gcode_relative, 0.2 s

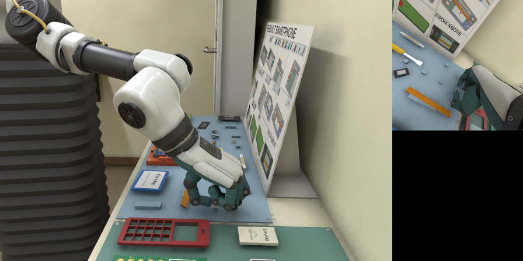R 456 -651 828, 1 7 -100, 99 -17 0, 6, tips 18 32 107, 18 63 108, 6 43 74, -9 40 66, -21 39 60. Base. Camera 361 -1104 1132, 12 93 -34, 99 -13 0

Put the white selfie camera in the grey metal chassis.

G91 G1 X-0.1 Y0.1 Z-0.6 A0.0 B0.0 C0.0 S1.4
M100 (thumb) -0.1 4.4 -0.9
M100 (index) 0.0 -5.0 0.1
